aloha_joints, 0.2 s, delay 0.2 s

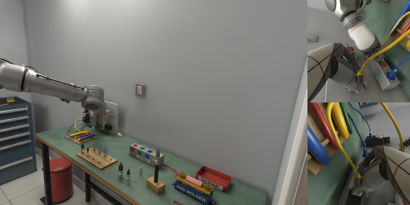R joints 68 37 -102 76 -19 -9 52, 738 -31 59, 67 -2 -74, 3 100 0, 3, tips 17 36 122, 19 61 123, 7 49 67, -11 47 60. L joints 71 47 -91 98 30 -23 5, 736 55 170, 65 4 -76, -5 100 0, 2, tips 17 -37 122, 20 -61 123, 7 -49 67, -11 -47 60. Torso joints 810. Base. Camera -80 -1122 567, 78 58 -22, 60 -79 6
[1.244, 0.820, -1.593, 1.709, 0.527, -0.396, 0.083, 0.02, 0.017, -0.037, 0.122, 0.020, -0.061, 0.123, 0.007, -0.049, 0.067, -0.011, -0.047, 0.060, 1.181, 0.641, -1.786, 1.326, -0.329, -0.157, 0.903, 0.03, 0.017, 0.036, 0.122, 0.019, 0.061, 0.123, 0.007, 0.049, 0.067, -0.011, 0.047, 0.060, 0.810, 0.000, 0.000, 0.000]

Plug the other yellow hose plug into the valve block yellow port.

[1.241, 0.825, -1.589, 1.718, 0.521, -0.402, 0.085, 0.00, 0.017, -0.036, 0.122, 0.020, -0.060, 0.123, 0.007, -0.048, 0.067, -0.011, -0.046, 0.059, 1.184, 0.651, -1.792, 1.352, -0.330, -0.179, 0.904, 0.00, 0.017, 0.036, 0.121, 0.019, 0.060, 0.123, 0.007, 0.049, 0.067, -0.011, 0.047, 0.060, 0.810, 0.000, 0.000, 0.000]
